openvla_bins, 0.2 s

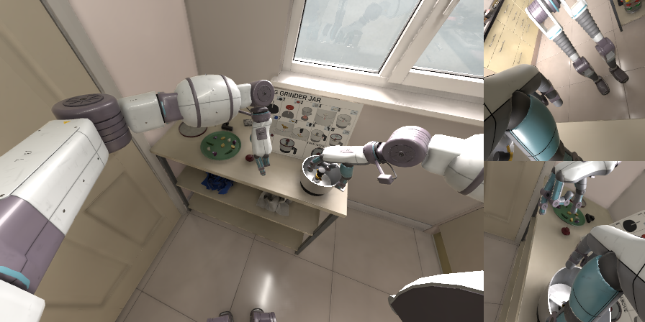R 301 55 657, -2 62 78, -76 -52 39, 59, tips 22 4 154, 22 111 155, 8 55 92. L 75 -5 719, 13 50 85, -12 -85 52, 62, tips 21 -2 153, 22 -114 155, 8 -55 93. Base. Camera 1523, 0 -63 -78

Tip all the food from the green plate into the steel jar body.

97 127 138 128 145 151 125 128 126 128 128 129 128 128 127 129 109 116 145 118 105 93 114 128 125 128 128 132 128 128 128 127 128 128 128
